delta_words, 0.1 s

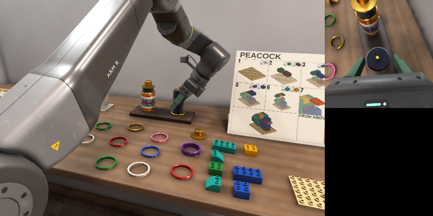R 66 280 803, -52 81 25, 45 1 89, 76. Base. Camera 344, 1 35 94, 100 -2 0

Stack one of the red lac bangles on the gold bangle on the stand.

R left 20 up 45 tipaway 0 B500500500
